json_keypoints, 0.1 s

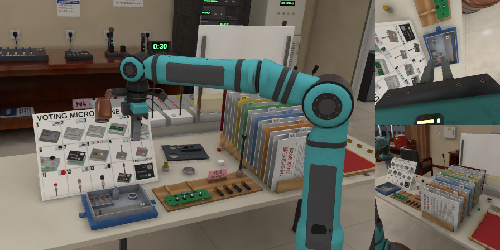R 329 548 255, 0 1 -100, -94 -33 0, 18. Base. Camera -783 507 737, 92 -10 -37, -9 -99 7
{"arm": {"points": [329.2, 547.7, 374.9, 347.1, 554.8, 254.9, 310.8, 542.1, 254.9]}, "base": [0.0, 0.0, 0.000]}

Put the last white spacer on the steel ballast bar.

{"arm": {"points": [381.9, 576.0, 418.0, 400.2, 582.6, 298.1, 363.9, 569.9, 298.0]}}
